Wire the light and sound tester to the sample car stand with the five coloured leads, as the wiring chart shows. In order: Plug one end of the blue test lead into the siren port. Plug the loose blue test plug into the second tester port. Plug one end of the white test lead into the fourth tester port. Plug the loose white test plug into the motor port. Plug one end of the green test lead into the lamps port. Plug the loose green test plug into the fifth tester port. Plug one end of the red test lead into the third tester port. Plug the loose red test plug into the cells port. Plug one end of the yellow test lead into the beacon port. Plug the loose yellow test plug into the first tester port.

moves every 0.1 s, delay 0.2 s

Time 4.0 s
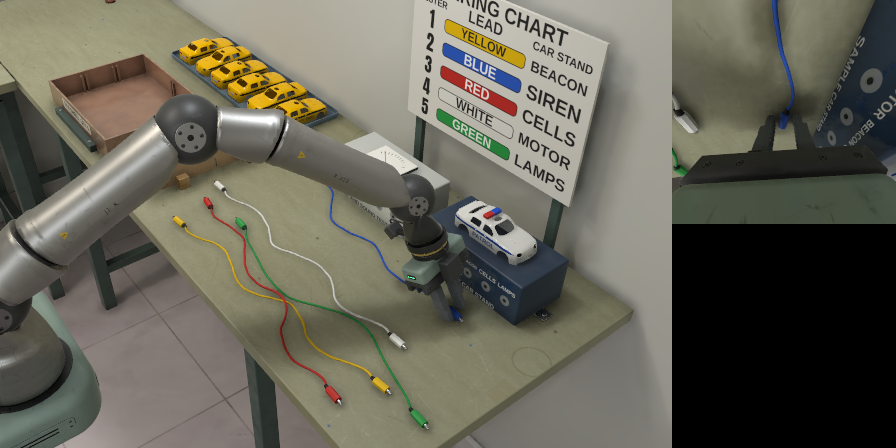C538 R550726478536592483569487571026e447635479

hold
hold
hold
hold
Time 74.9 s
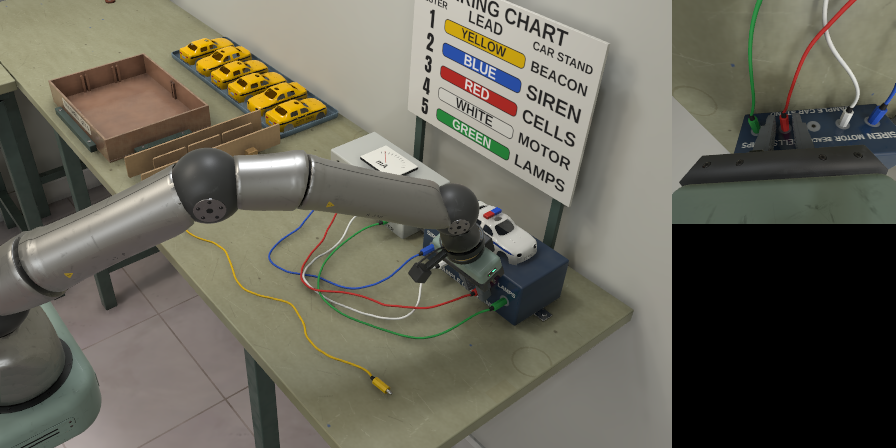C538 R560719483530593522440500580024e457640452

R496487497500505500500
R492477493500509500500
R487475488500513500500
R484482485500517500500
R481488484499518500500
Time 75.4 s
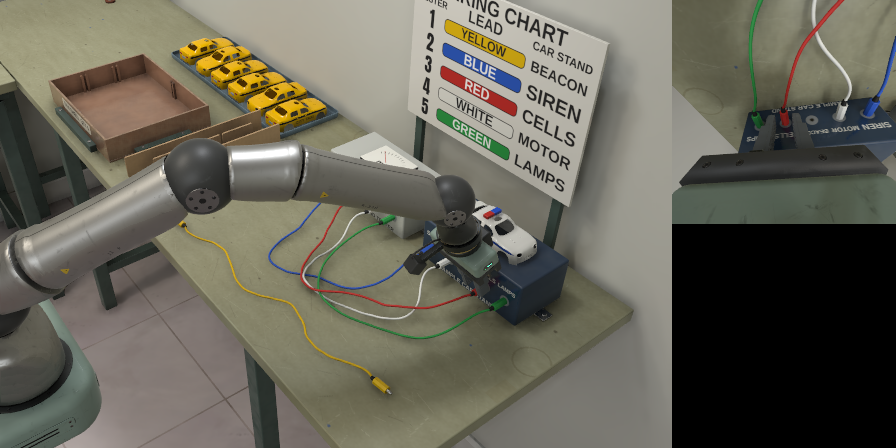C538 R558713481532593520446500584024e454636452

R480494483499518500503
R480498482500518500500
R480500483500518501500
R481501483500519501500
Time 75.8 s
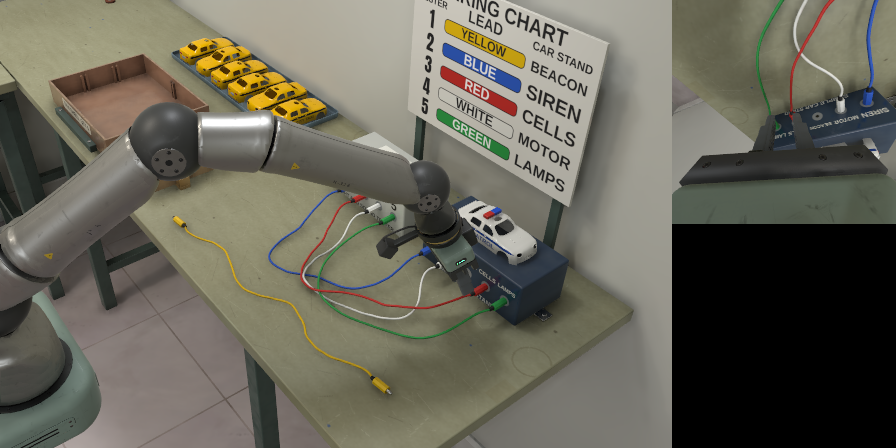C538 R550708474536593511470501595027e445623454

R481501483500519500504
R480501483500518500500
R480501484499518500503
R481501483499518500500
